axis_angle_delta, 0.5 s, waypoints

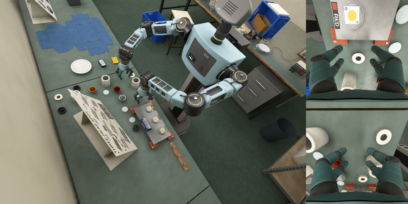R 466 -270 81, 1 1 -100, -100 -1 -1, 46, tips 19 -31 131, 19 31 131, -19 31 131, -19 -31 131. L 431 -45 67, 0 1 -100, 100 1 0, 64, tips 19 40 131, 19 -40 131, -19 -42 131, -19 42 131. Base. Camera 801 388 944, -41 -36 -84, -85 50 19

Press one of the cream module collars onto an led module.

right position: -1.2 -1.6 -0.5; rotation: -0.36 0.93 0.08 0.5; gripper: 4.6; thumb: 0.0 -0.1 0.0; ring: 0.0 0.0 0.0
left position: 0.6 -4.5 -1.3; rotation: -0.69 -0.72 0.04 0.7; gripper: 4.2; thumb: 0.0 -1.1 -0.1; index: 0.0 1.3 -0.1; middle: 0.0 1.3 -0.1; ring: 0.0 -1.3 -0.1
base: 0.0 0.0 0.0
